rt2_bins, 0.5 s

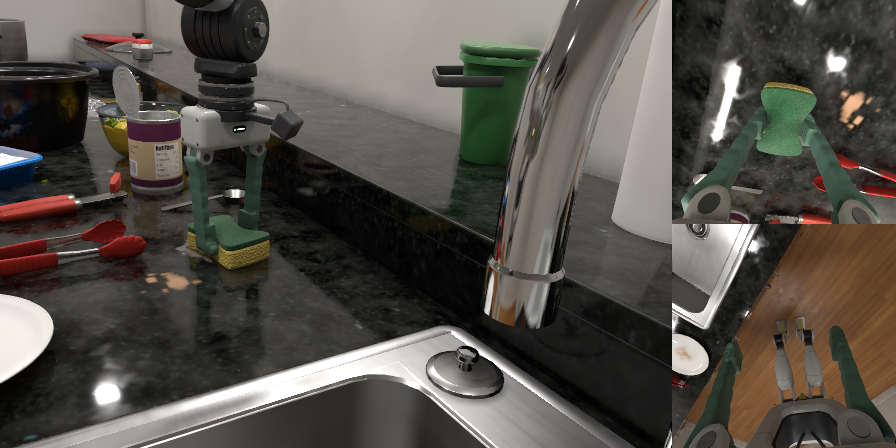R 434 16 1185, 0 0 -100, 0 -100 0, 124. L 445 738 933, -1 1 -100, -50 -87 0, 44. Camera 731 99 1213, -21 91 -35, 97 24 6

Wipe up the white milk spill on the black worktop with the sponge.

0 128 128 128 128 128 128 0 86 142 128 128 128 128 170
